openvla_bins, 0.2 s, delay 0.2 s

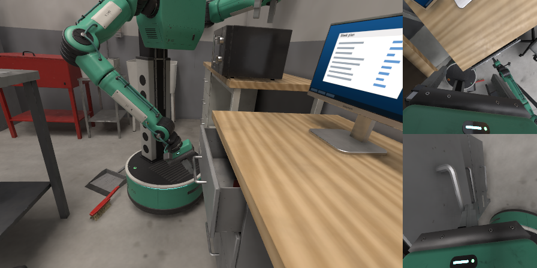R -40 146 816, 47 79 40, -88 47 12, 0. L 228 -427 736, -6 92 39, -64 27 -72, 110. Camera 532, 6 -92 -39

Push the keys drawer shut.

145 129 130 128 129 127 0 128 128 128 128 128 128 255
